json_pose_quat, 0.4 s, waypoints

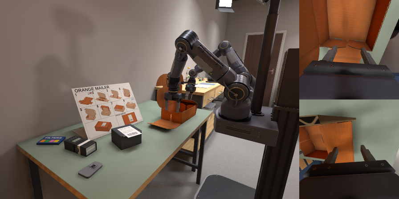R 458 -173 115, 0 29 -96, -1 -96 -29, 70. L 451 125 93, 0 0 -100, -100 -1 0, 74. Base. Camera -46 1089 415, 57 -79 -23, -81 -59 2
{"right": {"position": [0.458, -0.173, 0.115], "rotation": [0.149, -0.989, 0.006, 0.000], "gripper": 0.070}, "left": {"position": [0.451, 0.125, 0.093], "rotation": [0.001, 0.710, -0.704, 0.002], "gripper": 0.074}, "base": [0.000, 0.000, 0.000]}

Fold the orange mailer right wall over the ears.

{"right": {"position": [0.459, -0.123, 0.095], "rotation": [0.104, -0.995, 0.006, -0.002]}, "left": {"position": [0.449, 0.126, 0.083], "rotation": [0.000, 0.711, -0.704, 0.001], "gripper": 0.075}}
